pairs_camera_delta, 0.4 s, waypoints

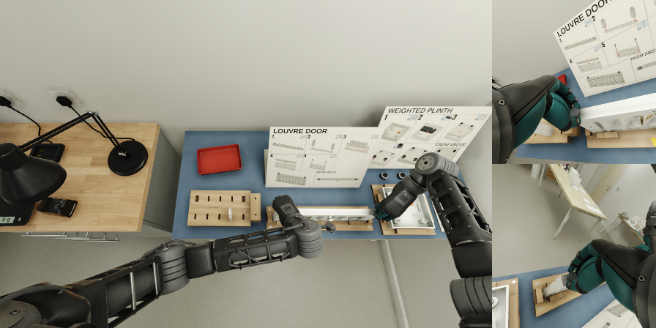R 481 166 756, 0 38 92, -68 68 -28, 15, tips 15 32 125, 23 62 125, 6 61 125, -10 43 56. L 133 166 758, 0 39 92, 34 87 -36, 14, tips 14 -32 124, 23 -60 125, 6 -61 125, -10 -43 56. Base. Head 16 67. Camera 1732, 0 -39 -92

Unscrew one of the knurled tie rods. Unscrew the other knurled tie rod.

R: rotation rx=+0.0 ry=-3.1 rz=-7.4 grip=-15 thumb thumb_x=+0 thumb_y=+9 thumb_z=-3 index index_x=-1 index_y=-5 index_z=-1 middle middle_x=+0 middle_y=-2 middle_z=-1 ring ring_x=+0 ring_y=+0 ring_z=+0 | L: rotation rx=-0.5 ry=-3.1 rz=-7.4 grip=-14 thumb thumb_x=+3 thumb_y=-14 thumb_z=-4 index index_x=-1 index_y=+8 index_z=-3 middle middle_x=+0 middle_y=+7 middle_z=-3 ring ring_x=+0 ring_y=+1 ring_z=+0 | base forward=+0 left=+0 turn_left=+0.0
